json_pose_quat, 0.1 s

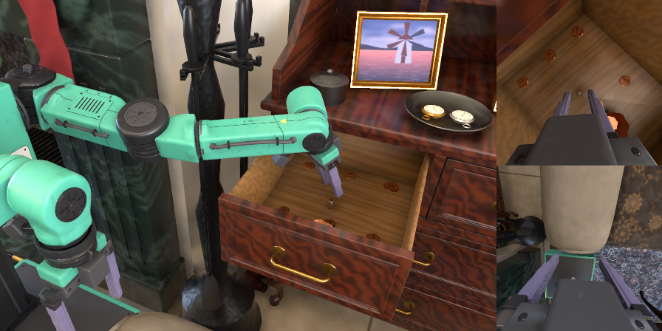R 392 -50 107, 0 0 -100, 0 -100 0, 80. L 616 436 66, 24 30 -92, 78 -63 0, 34. Camera 746 -284 648, -34 73 -60, 91 42 0
{"right": {"position": [0.392, -0.050, 0.107], "rotation": [0.000, 1.000, 0.000, -0.001], "gripper": 0.080}, "left": {"position": [0.616, 0.436, 0.066], "rotation": [0.085, -0.884, -0.424, -0.178], "gripper": 0.034}}

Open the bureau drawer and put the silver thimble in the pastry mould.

{"left": {"position": [0.617, 0.436, 0.054]}}
